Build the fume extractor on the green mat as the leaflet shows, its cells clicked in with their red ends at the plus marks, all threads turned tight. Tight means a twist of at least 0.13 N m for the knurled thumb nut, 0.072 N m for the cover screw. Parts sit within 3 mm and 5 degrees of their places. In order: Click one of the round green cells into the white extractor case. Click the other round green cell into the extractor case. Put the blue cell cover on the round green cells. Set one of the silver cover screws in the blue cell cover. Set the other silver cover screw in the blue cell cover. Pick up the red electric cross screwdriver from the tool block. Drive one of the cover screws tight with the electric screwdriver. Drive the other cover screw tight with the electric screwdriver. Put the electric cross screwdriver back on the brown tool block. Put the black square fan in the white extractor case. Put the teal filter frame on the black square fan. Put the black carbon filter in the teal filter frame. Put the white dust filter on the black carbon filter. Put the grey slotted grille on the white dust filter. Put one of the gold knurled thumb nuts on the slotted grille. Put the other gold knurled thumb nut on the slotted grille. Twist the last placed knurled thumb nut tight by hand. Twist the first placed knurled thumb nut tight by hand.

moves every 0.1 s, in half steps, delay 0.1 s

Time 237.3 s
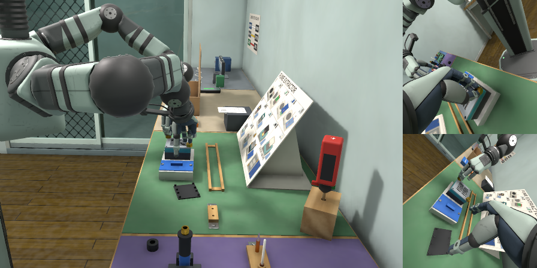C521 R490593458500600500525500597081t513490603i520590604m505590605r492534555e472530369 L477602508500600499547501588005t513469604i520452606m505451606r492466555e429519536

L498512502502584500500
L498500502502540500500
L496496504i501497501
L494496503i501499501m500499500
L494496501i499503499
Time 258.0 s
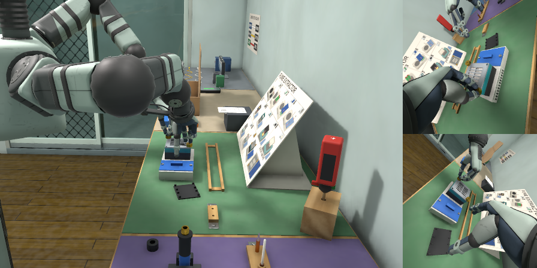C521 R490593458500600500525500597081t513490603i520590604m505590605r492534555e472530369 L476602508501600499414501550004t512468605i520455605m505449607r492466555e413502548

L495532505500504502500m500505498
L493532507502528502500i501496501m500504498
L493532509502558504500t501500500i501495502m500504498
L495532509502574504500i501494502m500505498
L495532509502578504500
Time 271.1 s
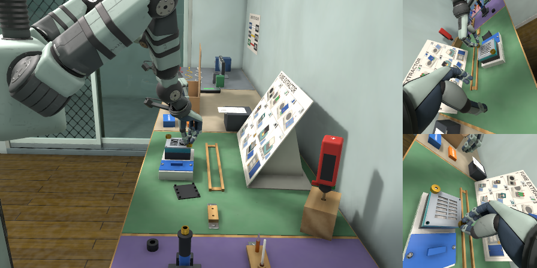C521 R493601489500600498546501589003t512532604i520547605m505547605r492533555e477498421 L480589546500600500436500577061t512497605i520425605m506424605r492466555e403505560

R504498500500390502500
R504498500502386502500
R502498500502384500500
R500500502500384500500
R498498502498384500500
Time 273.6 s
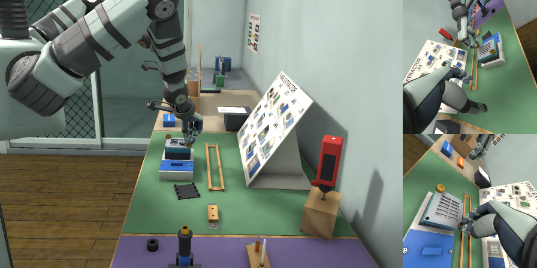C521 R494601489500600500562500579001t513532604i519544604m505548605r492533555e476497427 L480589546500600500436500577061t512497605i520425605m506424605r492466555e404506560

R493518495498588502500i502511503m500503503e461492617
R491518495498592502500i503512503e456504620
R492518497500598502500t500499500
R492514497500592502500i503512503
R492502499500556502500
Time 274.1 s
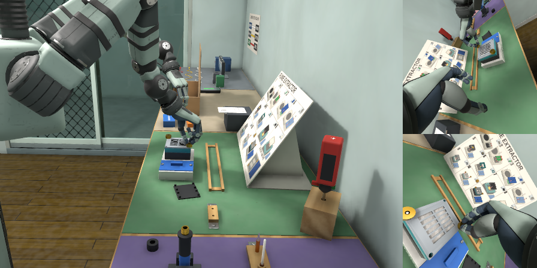C521 R493601489501600499600499509004t513532604i520547605m505549606r492533555e463496454 L480589546500600500436500577061t512497605i520425605m506424605r492466555e404506560

R494494497m501501502
R496494496i499497499
Ri498492498m500499500
Ri498492498m500498499
hold
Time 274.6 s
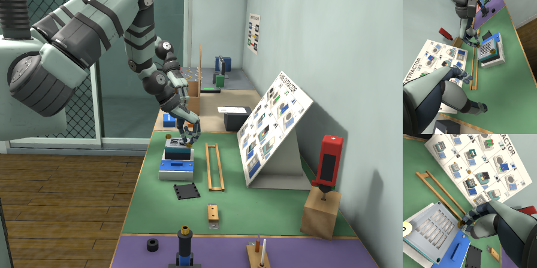C521 R492600489500600499600500501005t513531604i520549606m506549607r492533555e462495455 L480589546500600500436500577061t512497605i520425605m506424605r492466555e403506560

R500498498502488500500m500498498
R502500496502448500500
R503500492500412500500e539484417
R503500490500400500500e528480412
R503498494502402500500e515482426
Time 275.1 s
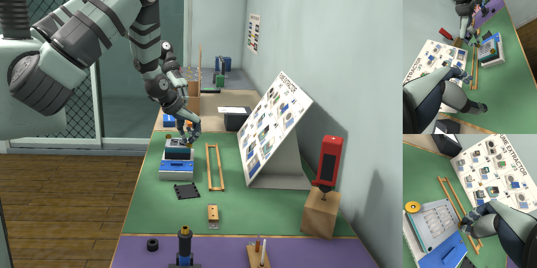C521 R493601488500600499587501550003t513531604i520548605m506547605r492533555e467492442 L480589546500600500436500577061t512497605i520425605m506424605r492466555e403506560

R502496498502402500500e517494442
R500496500502398500500e533512440
R502498502502392500500
R504500500500388500500
R504498500500386500500
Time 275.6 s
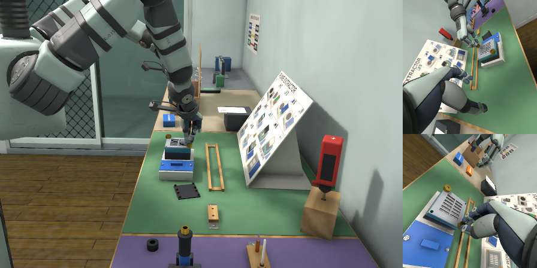C521 R494601489500600499511501599003t513531604i520548605m506547605r492533555e474495428 L480589546500600500436500577061t512497605i520425605m506424605r492466555e403506560

R502498500500384500500
R500498502500384500500
R498500502500384500500
R498500502500386500500
R498500500498386500500
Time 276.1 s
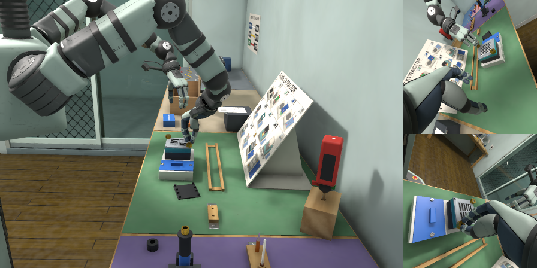C521 R495600489500600500419500559003t513531604i520548605m506547605r492533555e480506438 L480589546500600500436500577061t512497605i520425605m506424605r492466555e403505560

R496498500498386500500
R494498501498386500500
R496506500500412500500
R496518500500456500500
R498520496500514500500
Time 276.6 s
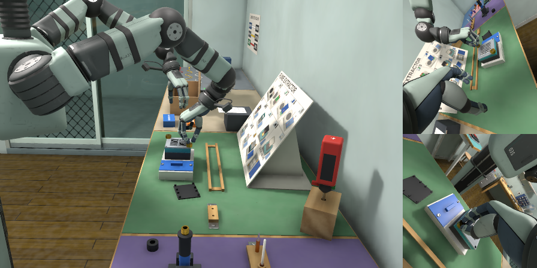C521 R494601490500600500402500481003t513531604i520547605m506547605r492533555e479516454 L480589546500600500436500577061t512497605i520425605m506424605r492466555e403505560

R499518494500570500500
R502518496500604500500
R504516496500618500500
R503516494500620502500i501504502m500502501e505460423
R503516494500620502500i501505502e499462426
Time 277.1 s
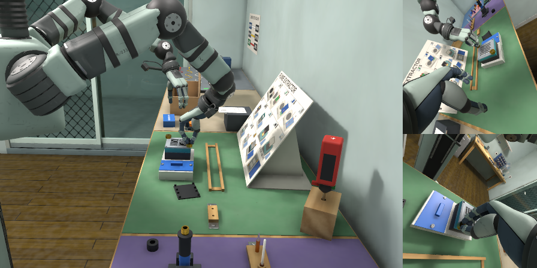C521 R494601490500600501419500559001t513531604i519544604m506546604r492533555e481507439 L480589546500600500436500577061t512497605i520425605m506424605r492466555e404506560

R501516492498620502500t500501500m499502502e493464436
R499516492498620502500i501507502
R499516492498618502500i502507503
R497516492498618500500i502508503m500503502
R495516491498616502500i502509503
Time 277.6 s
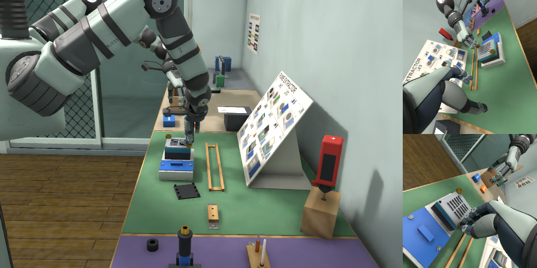C521 R494602490500600501511499599001t512531604i519543604m505546604r492533555e475496428 L480589546500600500436500577061t512497605i520425605m506424605r492466555e404506560

R493518491498610502500i502510503m501504502e475482543
R493518493498602502500i502510503e480494555
R491518493498594502500i502511503e469498580
R491518495500590502500i502512503m501504502e458502602
R492518497498592502500m500503503e462516603
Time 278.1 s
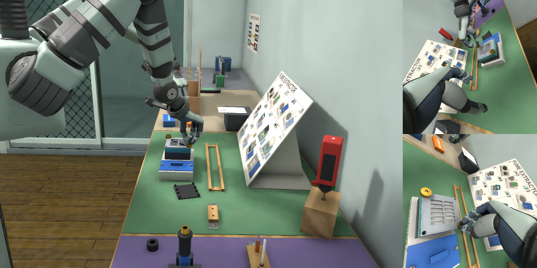C521 R494601489501600501584499554001t512532604i519545604m505547605r492533555e465491444 L480589546500600500436500577061t512497605i520425605m506424605r492466555e404506560

R492518499498602502500e466530601
R492512499500588502500i503512504e469528580
R492500499500550502500i503512503m501503503
R496494496500496502500t500499500
R500496496502440502500i501503500
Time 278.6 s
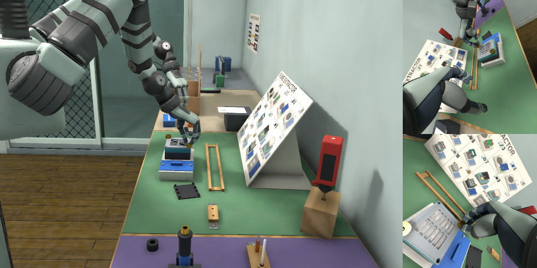C521 R493601489500600499600500505008t512532604i522556608m506549607r492533555e459493456 L480589546500600499436500577061t512497605i520425605m506424605r492466555e404506560

R501496494502408500500i499493498m500501500e535480421
R501498492502404498500i498491498m500501500e526480427
R501498494502408498500m500500499e532492426
R502496496500410500500m500499499
R502496498500410500500
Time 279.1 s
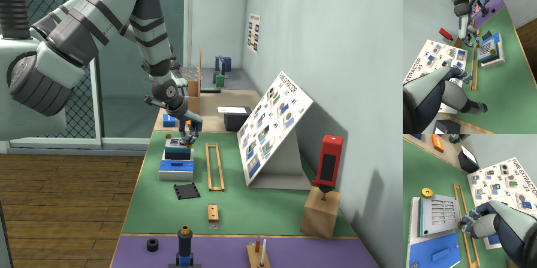C521 R493601489500600499565501576004t513531604i520548606m506548606r492533555e467490436 L480589546500600500436500577061t512497605i520425605m506424605r492466555e403506560

R504498498502406500500m500499499
R502500498502396500500
R502498498500388500500
R502498500500386500500
R500498502500386500500
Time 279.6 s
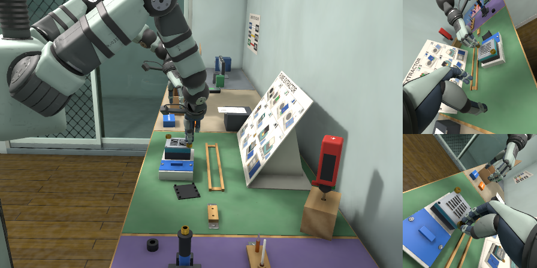C521 R494600489500600500476500597003t512531604i520547605m506547605r492533555e478499427 L480589546500600500436500577061t512497605i520425605m506424605r492466555e403506560

R498500502500384500500
R498500502500384500500
R498500500498386500500
R496498500498386498500
R494498501500386498500
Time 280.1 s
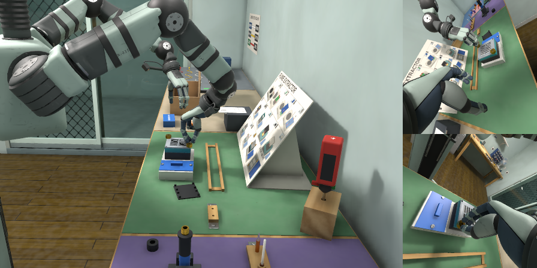C521 R495600490500600500404500527003t512531604i520547605m506547605r492533555e481510444 L480589546500600500436500577061t512497605i520425605m506424605r492466555e403505560

R496504500500400500500
R496514500498442500500
R498522498498494500500
R499518494500554500500
R501518494500598500500
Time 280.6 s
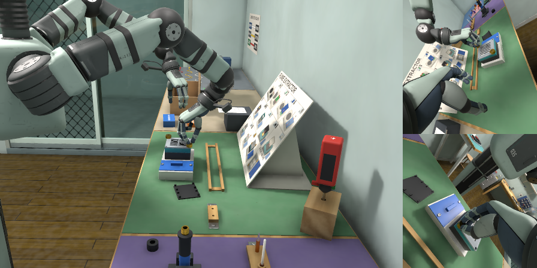C521 R494601490500600500400500496001t512531604i520544604m506546604r492533555e480515451 L480588546500600500436501577061t512497605i520425605m506424605r492466555e403505560

R504516496500616500500
R503516494500620502500i501504501m500501501
R503516494500620502500i501505502e503464421
R501516492500620500500i501506502e498464428
R501516492498618500500m500502502
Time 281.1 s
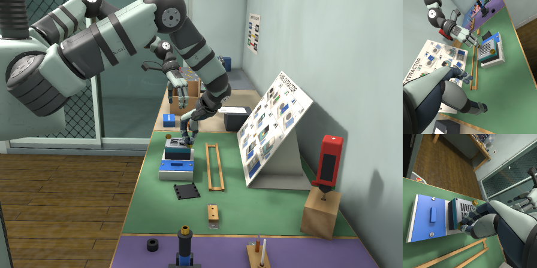C521 R494602490500600501445500584001t512531604i519544604m505546604r492533555e480504431 L480589546500600500436500577061t512497605i520425605m506424605r492466555e404506560

R499516492498618502500i501507503
R497516490498620502500i501508503
R495516491498618502500t500501501m500503503
R495516491498610502500i501510503e474480539
R493518493498604502500t501501500i502510503m500504502e484494548
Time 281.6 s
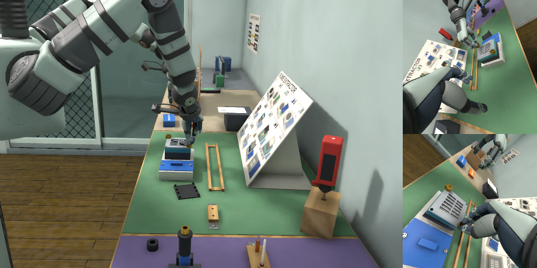C521 R494602489500600500543500590000t512532605i519544604m505546605r492533555e473494430 L480589546500600500436500577061t512497605i520425605m506424605r492466555e404506560

R491518493500598502500i502510504m500504503e491508557
R491518495500592502500i502511504m500504503e480510583
R493518495498568502500i502512503e476508583
R494518497498534502500t500499500i503513502e488510552
Rm501503502e502512520
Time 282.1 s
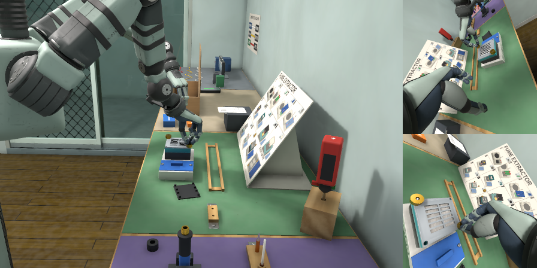C521 R494601489501600500589499546001t513532604i519545605m505547605r492533555e467493444 L480589546500600500436500577061t512497605i520425605m506424605r492466555e404506560

R495518495500502502500i503513502
Ri503513502m501504502
hold
R500500500500500500500
Ri503511503
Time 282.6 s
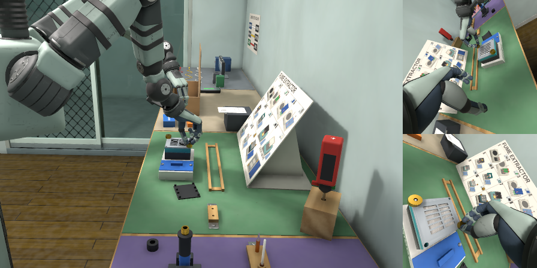C521 R493601489502600500589499545006t513532604i521553606m505548605r492533555e467493444 L480589546500600500436500577061t512497605i520425605m506424605r492466555e404506560

Ri501501501
Ri498492499
Ri498490498
R498500496500498500500
R495500495500470502500i499497499m500503502e503494477
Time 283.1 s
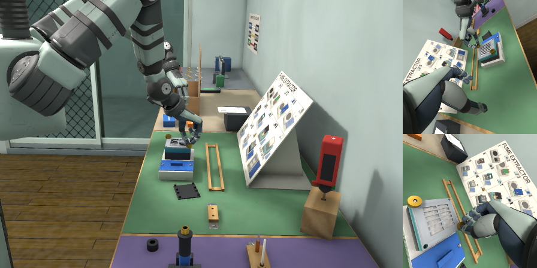C521 R494601489502600500589499546004t513531605i520548606m505548606r492533555e467493444 L480589546500600500436500577061t512497605i520425605m506424605r492466555e403506560

R495498493498434502500e505486453
R495496491500410502500e514492444
R497498492500402502500e533510438
R500498496502396502500m500501501
R502498500502392500500
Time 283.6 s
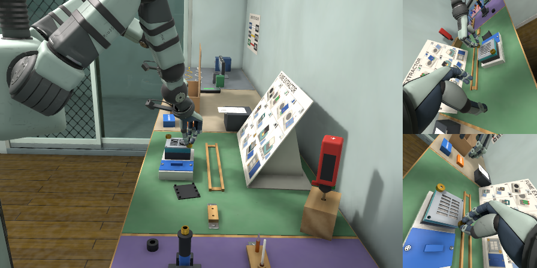C521 R493601488499600499533501594004t513531605i520547605m505549607r492533555e472493430 L480589546500600500436500577061t512497605i520425605m506424605r492466555e403506560

R502498500502388500500
R502498500500388500500m500500499
R500500500500388500500m500498498
R498500502500388500500
R496498502500386500500
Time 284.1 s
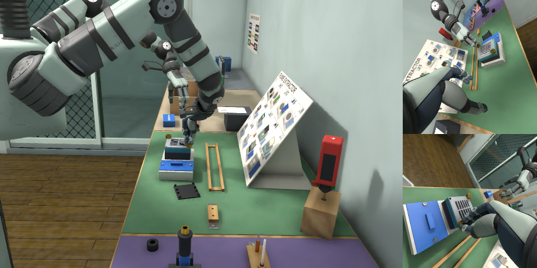C521 R494601489500600500437500578004t513531605i520547605m505548605r492533555e479503434 L480589546500600500436500577061t512497605i520425605m506424605r492466555e403505560

R496498502500388500500
R496500500500388500500
R496500500498388500500
R496502500498402498500
R496514500500444500500
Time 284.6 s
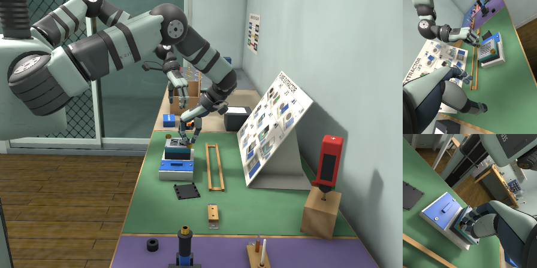C521 R494601490500600500401500489003t513531605i520547605m505547605r492533555e479515452 L480589546500600500436500577061t512497605i520425605m506424605r492466555e403505560

R498522498500494500500
R499520494500554500500
R501520494500598500500
R503518494500616502500i501503502
R503518494498620502500i501504502m500502502
